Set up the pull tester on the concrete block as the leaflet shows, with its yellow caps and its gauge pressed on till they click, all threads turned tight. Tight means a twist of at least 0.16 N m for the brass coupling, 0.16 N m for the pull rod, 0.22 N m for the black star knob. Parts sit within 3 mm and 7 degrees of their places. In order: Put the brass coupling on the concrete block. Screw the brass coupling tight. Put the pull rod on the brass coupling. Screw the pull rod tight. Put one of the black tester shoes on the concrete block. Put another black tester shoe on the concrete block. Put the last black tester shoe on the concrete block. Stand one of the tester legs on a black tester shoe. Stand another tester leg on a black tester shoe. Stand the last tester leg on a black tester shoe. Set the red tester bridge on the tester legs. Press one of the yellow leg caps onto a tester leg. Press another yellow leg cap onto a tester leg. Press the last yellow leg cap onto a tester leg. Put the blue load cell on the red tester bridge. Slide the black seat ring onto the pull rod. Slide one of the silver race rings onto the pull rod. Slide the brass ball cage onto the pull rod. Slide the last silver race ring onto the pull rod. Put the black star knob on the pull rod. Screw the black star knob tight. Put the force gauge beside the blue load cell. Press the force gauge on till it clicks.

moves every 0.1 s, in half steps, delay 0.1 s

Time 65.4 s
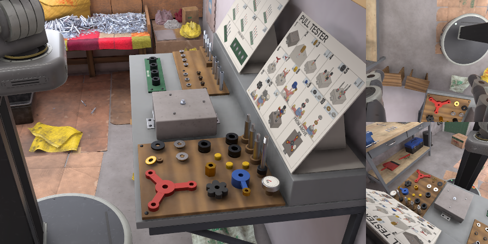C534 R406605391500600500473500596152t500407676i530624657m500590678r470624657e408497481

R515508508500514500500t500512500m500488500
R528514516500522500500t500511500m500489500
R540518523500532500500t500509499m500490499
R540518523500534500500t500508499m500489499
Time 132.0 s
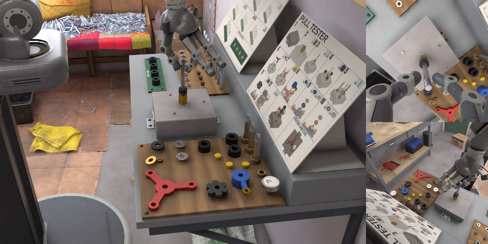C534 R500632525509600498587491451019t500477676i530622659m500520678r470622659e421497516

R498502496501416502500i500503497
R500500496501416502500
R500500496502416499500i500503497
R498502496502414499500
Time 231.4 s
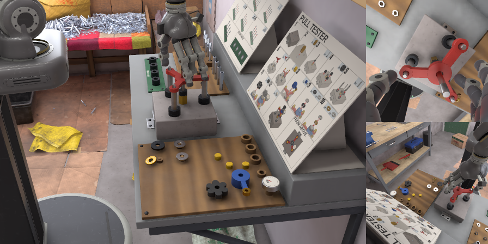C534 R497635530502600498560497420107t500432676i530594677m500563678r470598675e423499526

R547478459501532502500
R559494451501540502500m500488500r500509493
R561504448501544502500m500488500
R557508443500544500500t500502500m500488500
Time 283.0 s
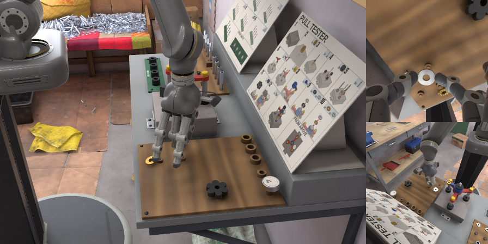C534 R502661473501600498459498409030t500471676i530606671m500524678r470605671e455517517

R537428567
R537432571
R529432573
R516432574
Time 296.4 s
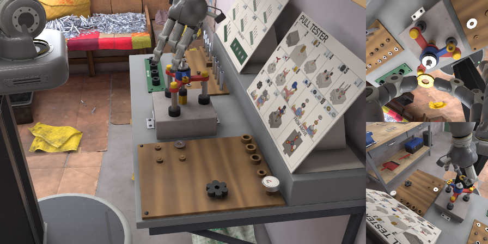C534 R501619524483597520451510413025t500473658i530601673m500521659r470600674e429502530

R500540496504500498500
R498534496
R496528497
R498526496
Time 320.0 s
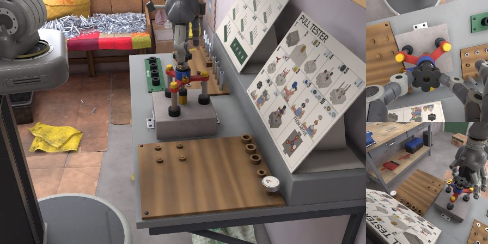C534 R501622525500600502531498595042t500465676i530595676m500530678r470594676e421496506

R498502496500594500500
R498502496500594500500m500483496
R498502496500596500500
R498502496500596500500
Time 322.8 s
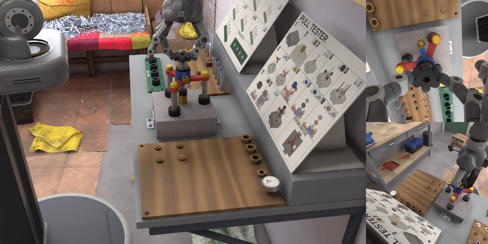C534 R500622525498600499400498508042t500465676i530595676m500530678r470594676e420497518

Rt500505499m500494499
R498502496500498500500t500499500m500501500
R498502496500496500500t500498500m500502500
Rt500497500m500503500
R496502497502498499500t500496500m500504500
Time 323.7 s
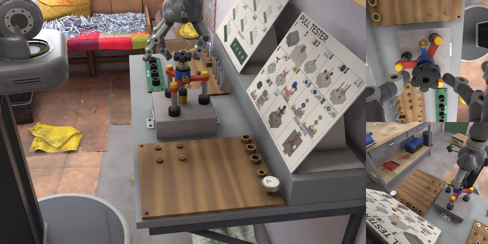C534 R500622525498600499401498487065t500453676i530610669m500541679r470610668e420497517

R498500496500408500500t500502500i500513490r500512491
R500500496500402500500i500511491
R500502496502400499500r500506495
R499502498502400499500r500504497
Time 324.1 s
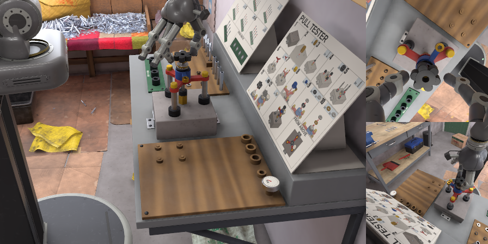C534 R500622525499600498429498430064t500455676i530622659m500542678r470621660e420496516

R499500498500402500500
R498500496500404500500
R500500496500404500500
R500500496500406500500
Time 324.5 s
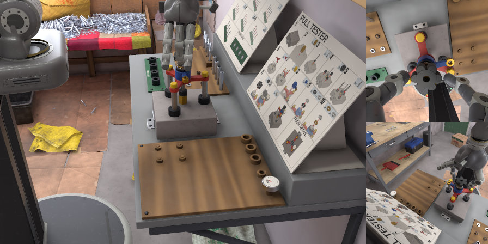C534 R500622525500600498498498400064t500455676i530624657m500542678r470625657e420496514

R499500498500406500500
R499502498500404500500
R498502496501404502500
R498502496501404502500
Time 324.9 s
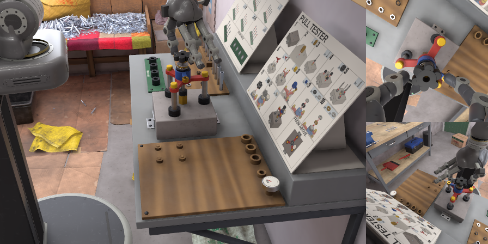C534 R501622525502600499567498425064t500455676i530624657m500542678r470625657e419496512

R499502498502404499500
R499500498502404499500
R499500498500404500500
R499502498500404500500
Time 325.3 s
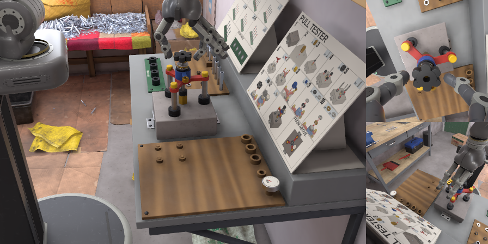C534 R501622525502600500600498492064t500455676i530624657m500542678r470625657e419496510

R497502499500406500500
R496500497500406500500
R498500496500404500500
R498502496500404500500
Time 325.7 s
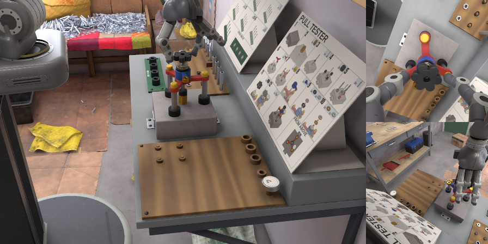C534 R501622525501600501579498562064t500455676i530624657m500542678r470625657e420496508

R499502498500404500500
R499502498500404500500
R498502496500404500500
R498500496500404500500
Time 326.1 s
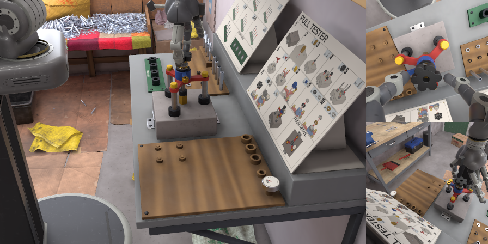C534 R501622525500600502514498599064t500455676i530624657m500542678r470625657e421496507

R496500497500404500500
R496502497500404500500
R498502496500402500500
R498500496500400500500
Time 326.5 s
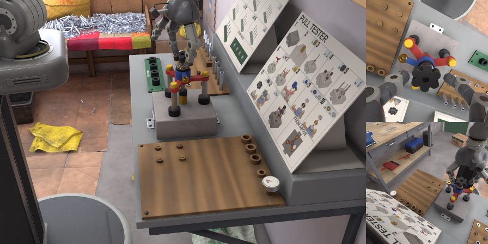C534 R500622525499600501442498581064t500455676i530624657m500542678r470625657e421497505

R498500496500400500500
R498502496500414500500e511504486
R498502496500444500500
R498500496500466500500
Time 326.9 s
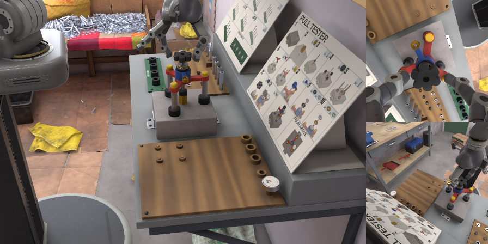C534 R500622525498600500403498525064t500455676i530624657m500542678r470625657e422497502

R497502499500472500500e509504491
R499502498500478500500t500505500m500494500e511506481
hold
Rt500505500
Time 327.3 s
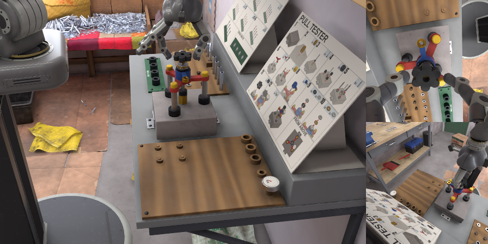C534 R500622525498600499400498506060t500457676i530624657m500540679r470625657e423497499

R496500497500504500500t500505500m500494500
Rt500505500m500494500
Rt500505500m500494500
Rt500505500m500494500
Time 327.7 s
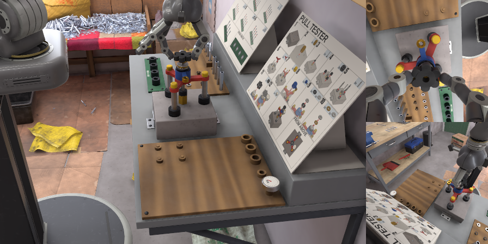C534 R500622525498600499400498508048t500462676i530624657m500533679r470625657e423497499

Rt500501500m500494500
Rt500504499i500499501m500494498r500499501
R499502498500512500500t500508498i500494505m500487496r500495504
R499502498500536500500t500513497i500493506m500482494r500493506
R499500498500560500500t500513497i500492506r500493506
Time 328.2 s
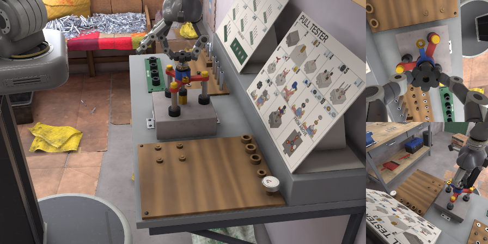C534 R500622525498600499401498511044t500463676i530623658m500530678r470623658e423498499

R499500498502584499500t500513497i500492506m500482494r500492506
R499500498502598499500i500492506m500481494r500492506
R498500496500600500500i500492505r500492506
R499500498500600500500i500492505r500492505
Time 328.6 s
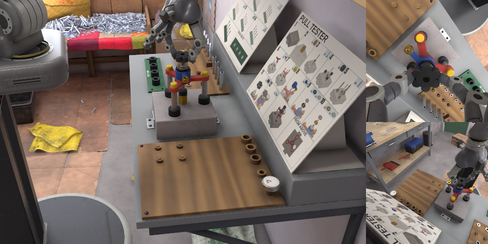C534 R500622525498600501425498566042t500464676i530613666m500530678r470614666e423497501

R499500498500598500500i500492505r500492505
R498500496500596500500i500492505
R498500496500596500500i500492505r500494503
R498500496500596500500i500493504r500495503
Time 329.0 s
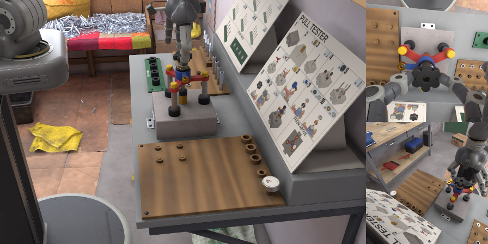C534 R500623525499600502493498600042t500464676i530604672m500530678r470605672e422497504

R498500496500596500500
R498500496500596500500r500496502
R498500496500596500500
R498500496500596500500
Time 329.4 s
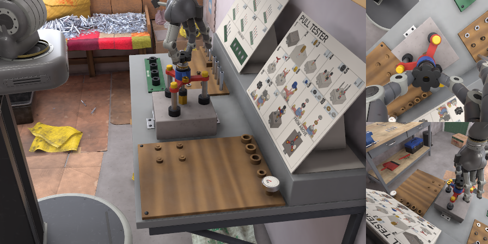C534 R501623525500600502563499578042t500464676i530598676m500530678r470600674e421496506

R498500496500596500500
R497500495500596500500i500499500r500498501
R497500495500596500500
R496500497500596500500
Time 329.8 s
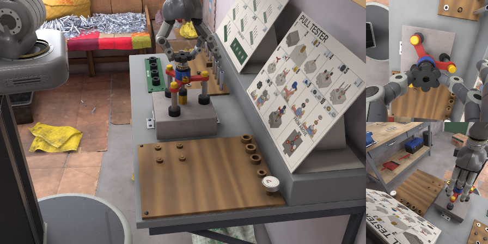C534 R501623525501600501599499513042t500464676i530597676m500530678r470598675e420496508

R496500497500596500500i500498500
R496500497500596500500
R496500497500596500500
R496500497500596500500
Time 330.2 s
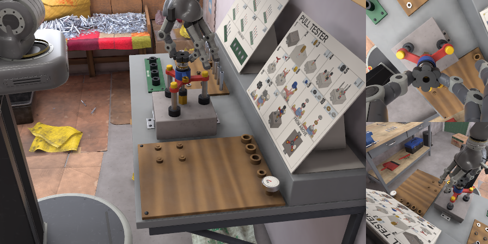C534 R501623525501600499581498442042t500464676i530594676m500530678r470596676e420496511

R496500497500598500500
R496500497500596500500
R496500497500596500500e504502505
R496500497500596500500
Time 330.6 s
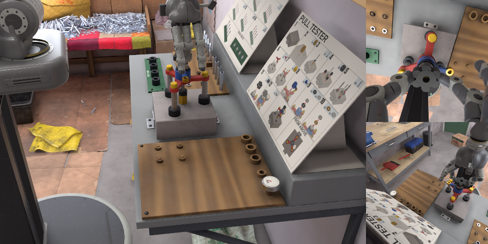C534 R501623525500600498519498402042t500464676i530594676m500530678r470596676e420496513

R496500497500596500500
R497500499499596498500
R497500499499596498500
R496500497500596500500
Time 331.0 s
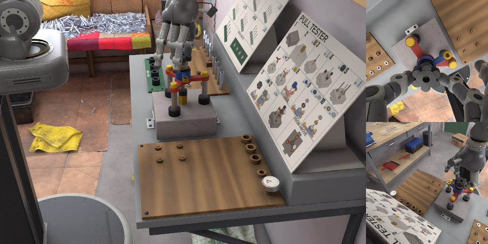C534 R500623525500600498446498416042t500464676i530594676m500530678r470596676e420496514

R497500499500598500500
R497500499500596500500
R498500496500574500500
R498500496500548500500
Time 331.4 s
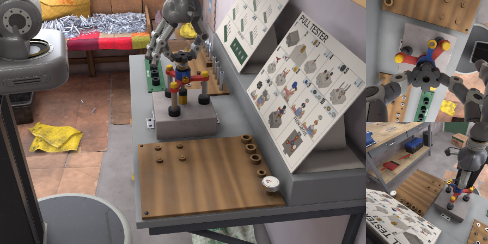C534 R500623525498600499403498476042t500464676i530594676m500530678r470596676e420497516

R499500498500536500500
R498500496500526500500e501502515
hold
R497500499500502500500
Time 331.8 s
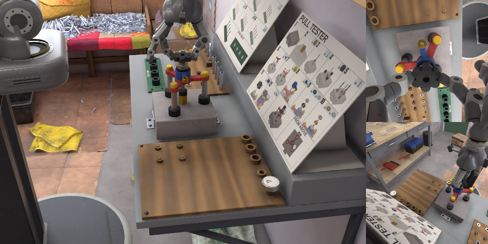C534 R500623525498600499400498506042t500464676i530594676m500530678r470596676e420497518

hold
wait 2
R498500496t500510498m500485496
R498500496502498499500t500504499m500494499
Rt500499500m500501500
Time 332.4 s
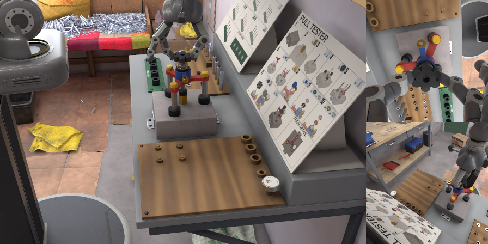C534 R500623525498600499400498507042t500464676i530594676m500530678r470596676e420497518

R498500496500498500500t500498500m500502500
R499500498500496500500t500497500m500503500
R499500498500492500500t500496500m500504500
R498500496500474500500t500490500i500513494m500511500r500513493
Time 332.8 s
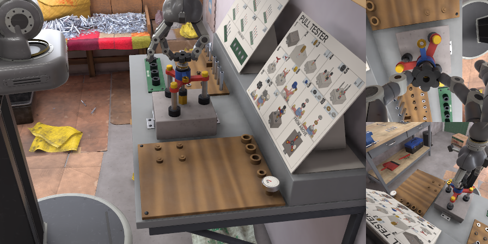C534 R500623525498600500400498505047t500462676i530594676m500532679r470596676e420497518

R498502496500450500500t500492500i500520489m500509500r500520488
R498502496500424500500t500496500i500517490r500520487
R498502496500406500500i500516489r500516488
R498502496500400500500t500501500i500512492r500511491
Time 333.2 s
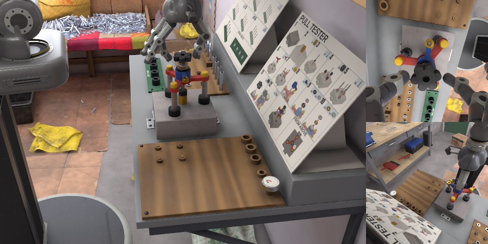C534 R500623525498600499405498468063t500455676i530610668m500541679r470613667e420497517

R498500496502400499500i500510492
R500500496502402499500i500506495
R500500496500404500500r500502498
R499502498500404500500
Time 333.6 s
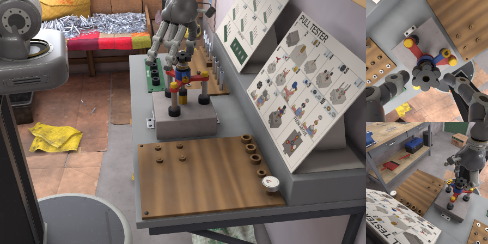C534 R500623525500600498455499410063t500455676i530623658m500542679r470623658e420496515

R499502498500404500500
R498500496500404500500
R498500496500404500500
R499502498500404500500
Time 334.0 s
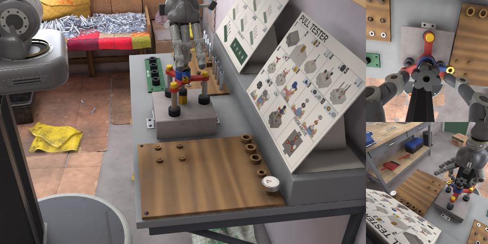C534 R501623525501600498529498404063t500455676i530624657m500542679r470624657e419496513

R499502498501404502500
R498502496501404502500
R499500498500404500500
R499500498500404500500
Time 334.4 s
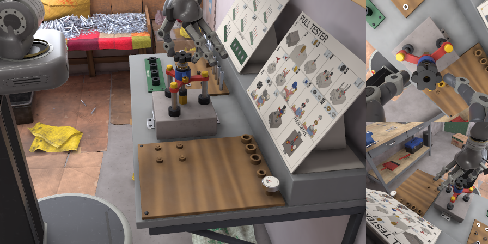C534 R501623525501600499587498451063t500455676i530624657m500542679r470624657e420496511

R499502498500406500500
R498502496500406500500
R498500496501404502500
R499500498501404502500
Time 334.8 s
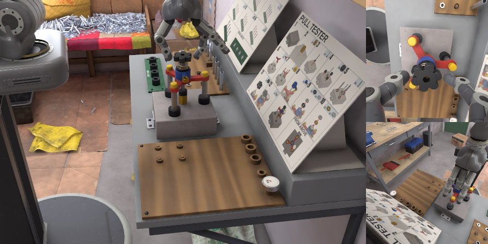C534 R501623525502600500597498523063t500455676i530624657m500542679r470624657e420496509

R499502498502404499500
R498502496502404499500
R496500497500404500500
R499502498500404500500
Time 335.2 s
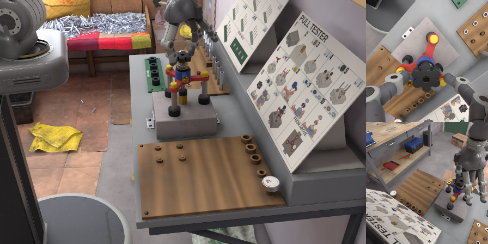C534 R501623525500600502554498584063t500455676i530624657m500542679r470624657e421496507

R499502498500404500500
R498502496500406500500
R496500497500406500500
R496500497500402500500
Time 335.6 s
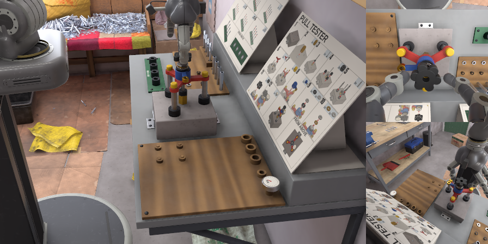C534 R500623525499600501482498598063t500455676i530624657m500542679r470624657e422497505

R498502496500400500500
R498502496500400500500
R498500496500400500500e510504484
R498500496500420500500
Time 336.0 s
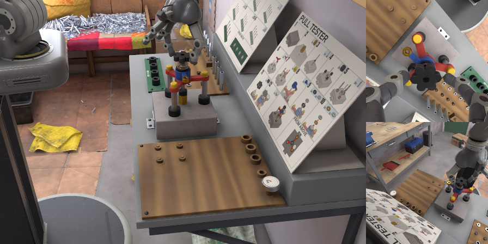C534 R500623525498600500418498557063t500455676i530624657m500542679r470625657e422497503

R500502496500450500500
R498502496500466500500
R496502497500470500500t500503500m500497500e508504485
R496500497500482500500t500505500m500494500
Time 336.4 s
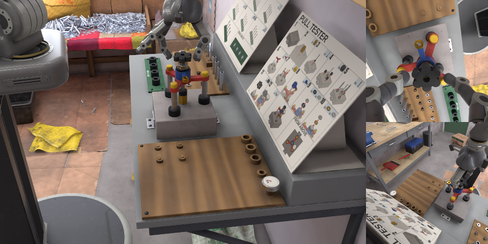C534 R500623525498600499401498514063t500455676i530624657m500542679r470624657e423497501

Rt500505500
R499500498502502499500t500505500m500494500
R499502498502504499500t500505500m500494500
Rt500505500m500494500
